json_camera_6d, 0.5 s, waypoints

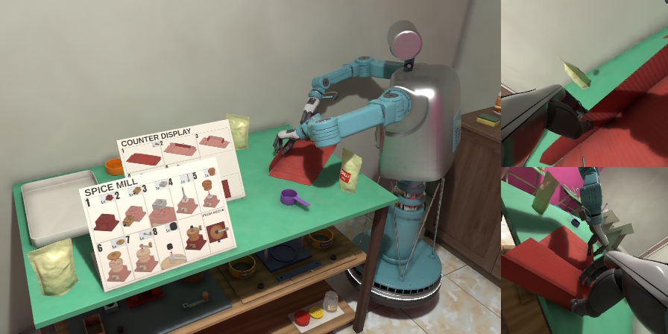R 274 -189 2090, -8 93 36, -56 26 -79, 39, tips 15 19 124, 22 73 125, 4 74 125. L 137 -67 1948, -23 80 55, 90 39 -20, 0, tips 14 -41 123, 20 -51 126, 5 -52 125. Base. Camera 936, 2 -87 -49
{"right": {"position": [0.274, -0.189, 2.090], "rotation": [0.826, 0.264, -0.499, -0.558, 0.257, -0.789], "gripper": 0.039, "thumb": [0.015, 0.019, 0.124], "index": [0.022, 0.073, 0.125], "middle": [0.004, 0.074, 0.125]}, "left": {"position": [0.137, -0.067, 1.948], "rotation": [0.373, -0.452, 0.810, 0.900, 0.390, -0.197], "gripper": 0.000, "thumb": [0.014, -0.041, 0.123], "index": [0.020, -0.051, 0.126], "middle": [0.005, -0.052, 0.125]}, "base": [0.000, 0.000, 0.000]}

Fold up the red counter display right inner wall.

{"right": {"position": [0.268, -0.178, 2.096], "rotation": [0.926, 0.202, -0.318, -0.367, 0.297, -0.881], "gripper": 0.040, "thumb": [0.015, 0.019, 0.124], "index": [0.021, 0.075, 0.125], "middle": [0.004, 0.075, 0.126]}, "left": {"position": [0.139, -0.057, 1.951], "rotation": [0.372, -0.451, 0.811, 0.903, 0.376, -0.206], "gripper": 0.000, "thumb": [0.018, -0.067, 0.110], "index": [0.019, -0.029, 0.115], "middle": [0.005, -0.041, 0.119]}, "base": [0.000, 0.000, 0.000]}
